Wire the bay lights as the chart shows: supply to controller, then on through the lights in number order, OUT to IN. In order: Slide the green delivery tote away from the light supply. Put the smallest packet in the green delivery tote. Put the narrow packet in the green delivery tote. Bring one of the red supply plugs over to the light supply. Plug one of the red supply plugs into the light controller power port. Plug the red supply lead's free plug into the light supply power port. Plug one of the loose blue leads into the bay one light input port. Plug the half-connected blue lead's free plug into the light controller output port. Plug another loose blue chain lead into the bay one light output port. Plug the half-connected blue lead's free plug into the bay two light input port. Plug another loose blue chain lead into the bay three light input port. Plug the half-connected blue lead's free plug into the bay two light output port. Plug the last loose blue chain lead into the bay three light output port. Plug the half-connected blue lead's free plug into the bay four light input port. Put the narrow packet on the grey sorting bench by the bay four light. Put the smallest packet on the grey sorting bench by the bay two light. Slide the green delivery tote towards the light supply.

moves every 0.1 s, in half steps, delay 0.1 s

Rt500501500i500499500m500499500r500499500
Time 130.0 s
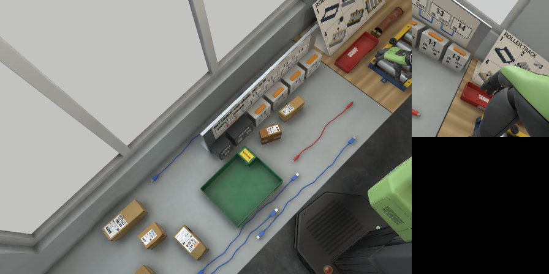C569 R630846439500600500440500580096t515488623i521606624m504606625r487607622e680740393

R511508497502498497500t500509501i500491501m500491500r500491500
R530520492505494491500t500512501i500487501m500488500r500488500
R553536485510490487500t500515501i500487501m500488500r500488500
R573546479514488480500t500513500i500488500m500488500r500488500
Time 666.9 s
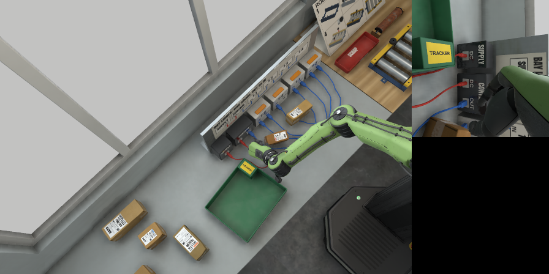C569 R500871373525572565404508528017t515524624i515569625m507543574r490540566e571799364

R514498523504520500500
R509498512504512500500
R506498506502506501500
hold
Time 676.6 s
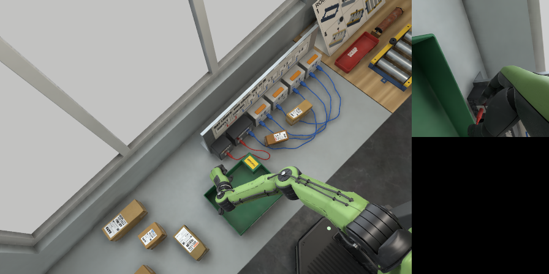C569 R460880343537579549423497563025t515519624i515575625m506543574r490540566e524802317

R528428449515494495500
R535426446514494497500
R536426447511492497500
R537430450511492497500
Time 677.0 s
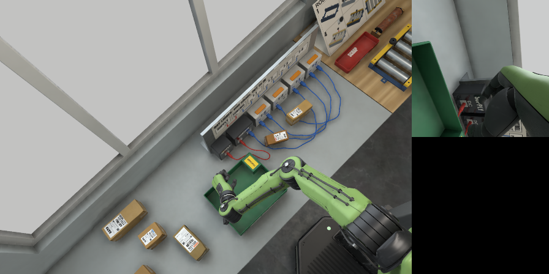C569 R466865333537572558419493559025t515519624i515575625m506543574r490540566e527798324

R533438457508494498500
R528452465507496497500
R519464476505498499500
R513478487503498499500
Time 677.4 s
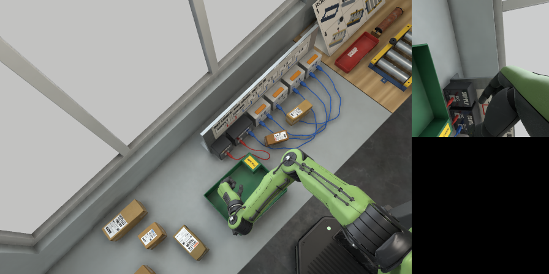C569 R472853325534569564417491554025t515519624i515575625m506543574r490540566e528795328

hold
R501498498
hold
hold
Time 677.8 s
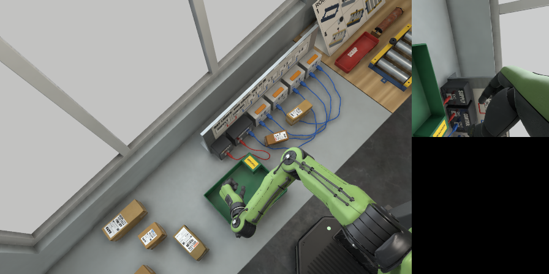C569 R473851324534568565416490554025t515519624i515575625m506543574r490540566e527794328

hold
hold
R500502500
hold
hold
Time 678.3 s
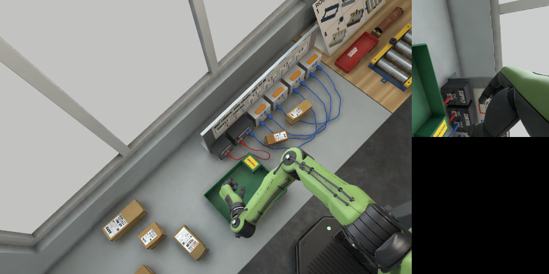C569 R473851324534568565416491554025t515519624i515575625m506543574r490540566e528794328

hold
hold
hold
hold
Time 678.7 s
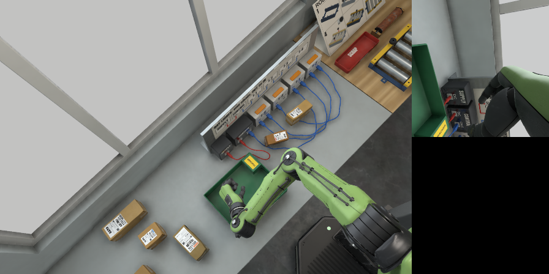C569 R473851324534568565416491554025t515519624i515575625m506543574r490540566e528794328

hold
hold
hold
hold
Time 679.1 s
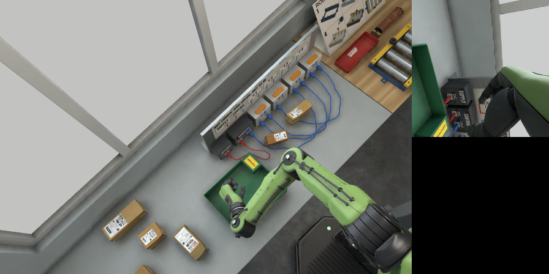C569 R473851324534568565416491554025t515519624i515575625m506543574r490540566e528794328

done
